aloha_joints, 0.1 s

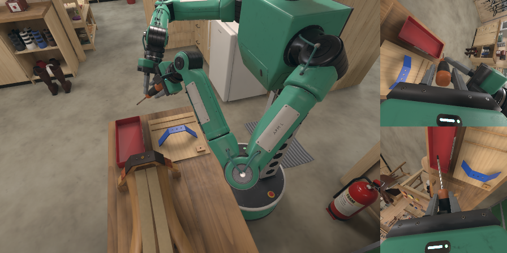R joints 83 35 -84 114 71 -63 -32, 578 -14 298, 33 45 -83, -84 -26 -48, 27. L joints 49 24 -48 124 -140 89 92, 556 10 320, 55 -46 -70, 17 -76 63, 44. Torso joints 775. Base. Camera 583 676 798, -16 -67 -73, -96 26 -3
[0.860, 0.412, -0.831, 2.173, -2.441, 1.546, 1.601, 0.40, 1.455, 0.616, -1.469, 1.983, 1.233, -1.099, -0.551, 0.24, 0.775, 0.000, 0.000, 0.000]

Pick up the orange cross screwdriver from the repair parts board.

[0.861, 0.410, -0.832, 2.171, -2.441, 1.547, 1.601, 0.12, 1.456, 0.617, -1.469, 1.984, 1.232, -1.099, -0.551, 0.13, 0.775, 0.000, 0.000, 0.000]
